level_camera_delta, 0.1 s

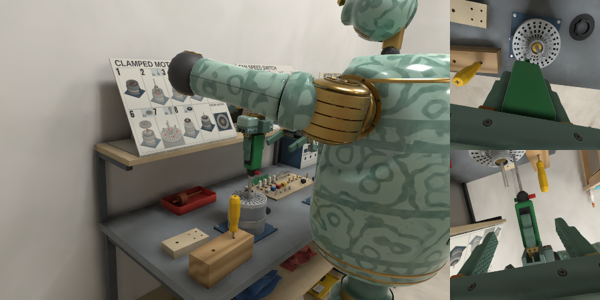R 196 257 1016, -72 36 -59, 63 0 -77, 85. L 100 275 939, 0 100 -1, 76 1 65, 42. Base. Camera 548, 1 27 96, 100 -5 0

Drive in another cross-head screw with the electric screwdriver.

R499500501500500500500 L499506500500500500490 B500500500
